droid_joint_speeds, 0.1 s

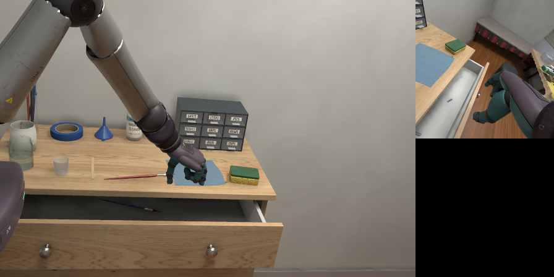R joints -10 36 23 109 -95 21 116, 532 248 933, 0 17 -98, 100 -1 0, 47, tips 15 4 125, 15 90 126, 7 44 74, -10 40 66, -22 40 60. Torso joints 706. Camera 358 -735 1513, 20 89 -41, 98 -16 13

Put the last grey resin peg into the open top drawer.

done
